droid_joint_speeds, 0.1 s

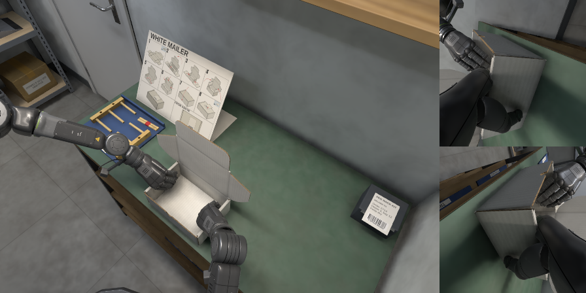R joints 47 33 -33 90 71 -69 -79, 581 -156 28, 57 3 -82, -11 99 -4, 5, tips 15 37 123, 21 59 124, 3 56 126, -13 57 121, -28 57 109. L joints 110 26 -135 84 -12 20 59, 580 65 32, 55 -13 -82, 28 96 4, 5, tips 16 -36 124, 21 -58 125, 4 -53 126, -12 -52 121, -28 -51 109. Torso joints 267. Base. Camera 332 -366 862, 46 38 -81, 64 -77 0

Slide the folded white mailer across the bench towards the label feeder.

[-0.02, 0.00, 0.00, 0.04, -0.02, 0.03, -0.02, 1.00, 0.000, 0.000, 0.000, 0.000, 0.000, 0.000, 0.000, 0.000, 0.000, 0.000, 0.000, 0.000, 0.000, 0.000, 0.000, 0.00, 0.00, 0.00, 0.00, 0.00, 0.00, 0.00, 1.00, 0.000, 0.000, 0.000, 0.000, 0.000, 0.000, 0.000, 0.000, 0.000, 0.000, 0.000, 0.000, 0.000, 0.000, 0.000, 0.000, 0.000, 0.000, 0.00]
